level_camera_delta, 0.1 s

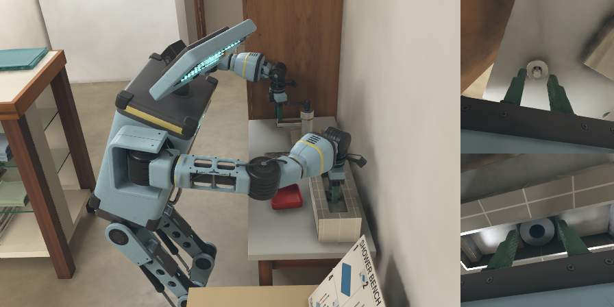R 280 1002 1301, 0 100 0, -3 0 -100, 64. L 147 1029 1924, -1 100 0, 22 0 -97, 34. Base. Camera 1087, -4 53 84, 100 7 0

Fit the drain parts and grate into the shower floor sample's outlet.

R500501500500500500500 L500513500500500500500 B500500500
